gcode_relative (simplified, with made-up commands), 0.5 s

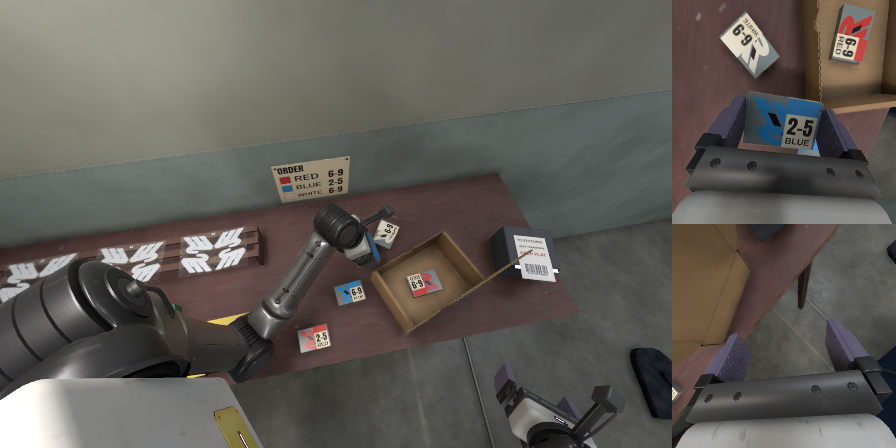R 456 -196 195, 64 22 -74, 33 -94 0, 94. L 453 227 115, 42 -20 -89, -43 -91 0, 84. Base. Camera 202 50 778, 31 37 -88, 77 -64 0

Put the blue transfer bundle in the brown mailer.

T2 G91 G1 X50.9 Y-93.4 Z7.4 A-0.2 B-0.3 C0.6 S75.0
